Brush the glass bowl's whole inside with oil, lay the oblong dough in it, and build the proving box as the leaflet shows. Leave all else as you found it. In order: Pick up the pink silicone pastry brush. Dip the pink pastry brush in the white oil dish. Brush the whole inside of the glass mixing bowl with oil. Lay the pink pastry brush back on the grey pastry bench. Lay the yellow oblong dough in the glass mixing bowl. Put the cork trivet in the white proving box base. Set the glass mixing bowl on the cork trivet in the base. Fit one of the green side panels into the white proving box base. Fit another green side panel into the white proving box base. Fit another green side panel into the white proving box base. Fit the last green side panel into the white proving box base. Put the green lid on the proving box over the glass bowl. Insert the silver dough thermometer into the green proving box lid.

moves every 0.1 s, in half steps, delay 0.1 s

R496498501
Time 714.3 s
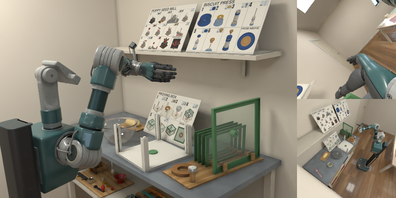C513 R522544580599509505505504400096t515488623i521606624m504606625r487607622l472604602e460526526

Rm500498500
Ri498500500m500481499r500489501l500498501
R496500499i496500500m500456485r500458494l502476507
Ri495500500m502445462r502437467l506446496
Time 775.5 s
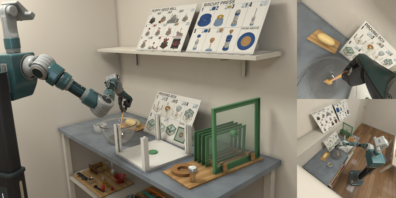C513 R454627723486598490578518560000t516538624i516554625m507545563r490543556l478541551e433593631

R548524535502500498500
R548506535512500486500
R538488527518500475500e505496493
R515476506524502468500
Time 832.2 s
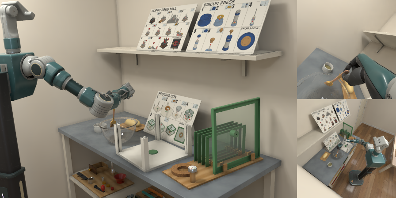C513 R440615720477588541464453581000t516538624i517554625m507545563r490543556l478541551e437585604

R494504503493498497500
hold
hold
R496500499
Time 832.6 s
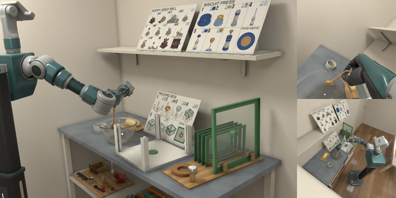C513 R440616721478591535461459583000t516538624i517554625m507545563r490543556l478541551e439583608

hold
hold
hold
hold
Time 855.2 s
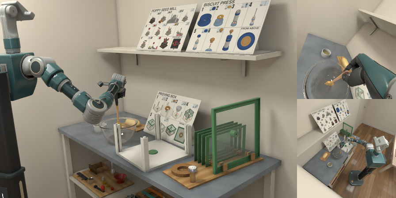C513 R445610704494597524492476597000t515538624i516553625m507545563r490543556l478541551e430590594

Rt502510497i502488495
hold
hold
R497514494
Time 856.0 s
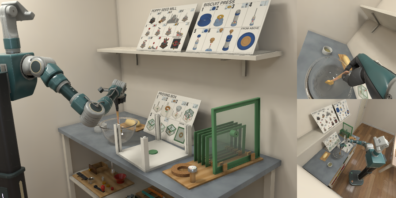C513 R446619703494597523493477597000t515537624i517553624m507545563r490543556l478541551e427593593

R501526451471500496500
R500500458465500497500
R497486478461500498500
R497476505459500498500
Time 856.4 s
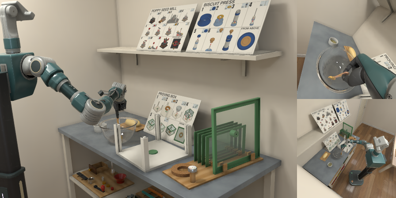C513 R446626694496600504494496600000t515537624i517552624m507545563r490543556l478541551e430588591

R495470523459500498500t502513496i502490496
R495466535459500498500
R494464541461500496500
R494462543461498496500
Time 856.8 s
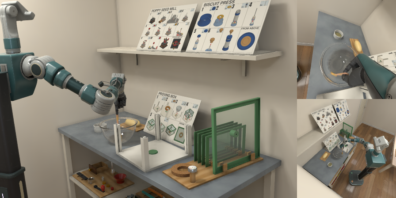C513 R446621697497597475494525597000t515536624i517552624m507545563r490543556l478541551e440581606

R492456544461498496500
R492444544459498498500
R493442548463498497500e502464619
R492470566479492497500e501456601
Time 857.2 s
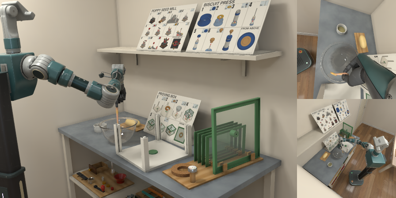C513 R446612705499586449495551586000t515537624i517552624m507545563r490543556l478541551e442580631

R492506578498488498500e491472576
R495528547518486501500
R499532504533488505500
R503532469539490506500
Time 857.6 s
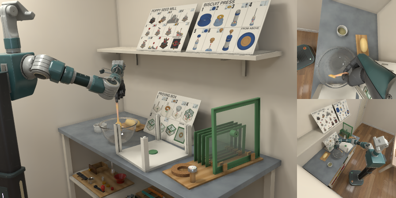C513 R445611718503583444489556582000t515537624i517552624m507545563r490543556l478541551e441574646

R504528461541492506500e509524398
R503524467542492508500e503520400
R500520476540494508500
R499516482540496508500
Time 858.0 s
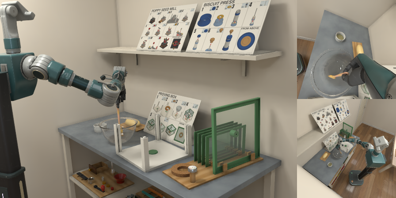C513 R446617713502595470481530593000t515537624i517552624m507545563r490543556l478541551e443579626

R497516482540496510500
R499514482540496510500
R499514482538498510500
R499516482538498510500i501491497
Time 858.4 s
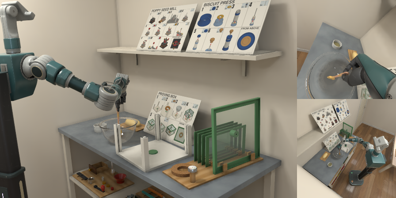C513 R446621710496600498476501597000t515537624i517552624m507545563r490543556l478541551e442579609

R498518484538496510500
R499520482536496509500
R501522480529498508500
R505532469519500503500t502511496i502489495
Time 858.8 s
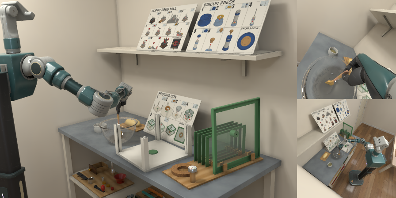C513 R446624708489596524475474593000t516538624i517554625m507545563r490543556l478541551e436584597

R512538458
R517534439498500498500
R521524426492500499500
R520504434479500495500
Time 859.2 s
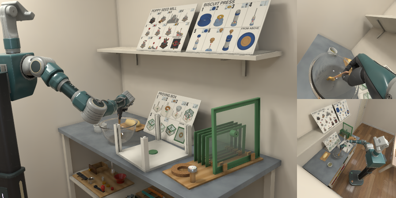C513 R449631700488594531475466591000t516538624i517553624m507545563r490543556l478541551e429588590

R514486457468500491500
R504474489462498490500
R496470513460498490500
R492464529460498490500
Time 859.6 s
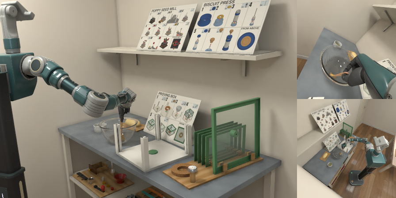C513 R452630690492599513474485595000t516537624i517553624m507545563r490543556l478541551e435577586

R491464532462500490500
R491466532464500489500i501491497
R489466534464500489500
R488464540464500489500
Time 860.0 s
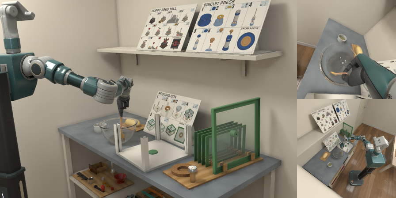C513 R452624695499599486473514595000t516537624i517553624m507545563r490543556l478541551e444569600

R486464545462500488500
R486458545462500488500
R486450543462498488500
R485446547464498489500
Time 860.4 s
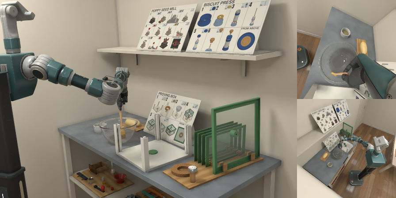C513 R450616703506591460476541588000t516537624i517553625m507545563r490543556l478541551e445574622

R480452554468496491500e487480617
R477480562485492494500e487478589
R475514564504486499500e486494555
R485534533521486507500
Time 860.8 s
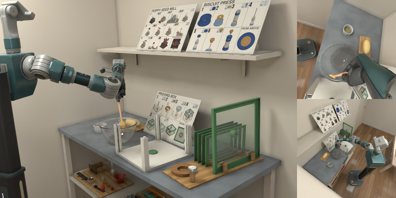C513 R447608713513581442477559577000t516537624i517553625m507545563r490543556l478541551e443571644

R499532494532488511500
R509526468534492513500
R507522469532492513500
R503518477524494511500e502516443
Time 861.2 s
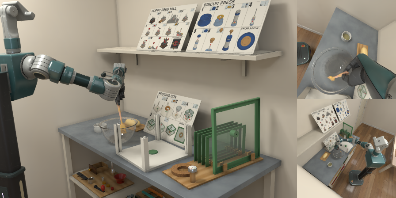C513 R447615716512591459466542584000t516537624i516553625m507545563r490543556l478541551e443574637

R500512488517496506500
R499506494
hold
hold
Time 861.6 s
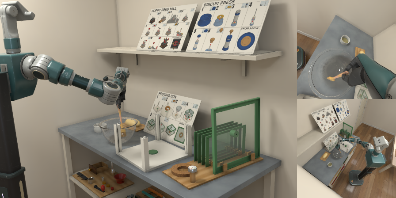C513 R448618714509596472462529588000t516537624i516553625m507545563r490543556l478541551e444576628

hold
hold
hold
hold
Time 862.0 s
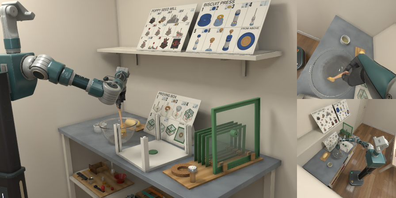C513 R448618713508595472462529588000t516537624i516553625m507545563r490543556l478541551e444576628

hold
R499502492505500503500
R502504486511498506500
R507506477520496509500
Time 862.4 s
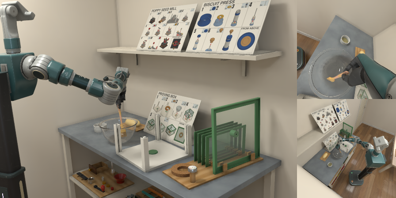C513 R448618713508596472461528588000t516537624i516553625m507545563r490543556l478541551e444576627

R509508468526496510500t501512496
R513512464530496514500
R514514459535496515500
R514516459535494517500
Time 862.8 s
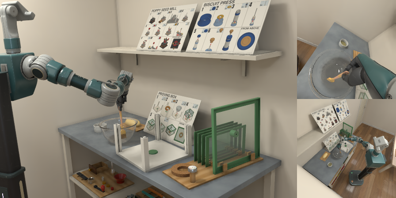C513 R450620708501599489457510590000t516538624i516553625m507545563r490543556l478541551e444575614

R514516459533494515500
R515522467524496511500
R516526471513496504500
R515518476491498495500
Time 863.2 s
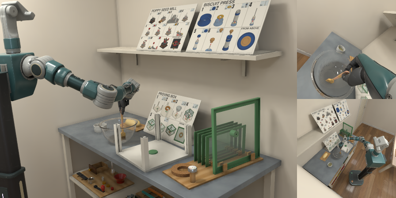C513 R453624701491599511454486588000t516538624i516553625m507545563r490543556l478541551e442575601

R515506478474500488500
R508490489465500481500
R498480502465498481500
R491470520465498481500
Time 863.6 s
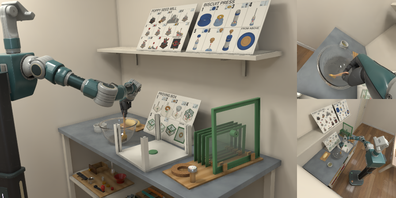C513 R457626697497600498453500588000t516538624i516553625m507545563r490543556l478541551e444572602

R484466531465500481500
R482466539464500479500
R480464539464500479500
R480456539465500481500
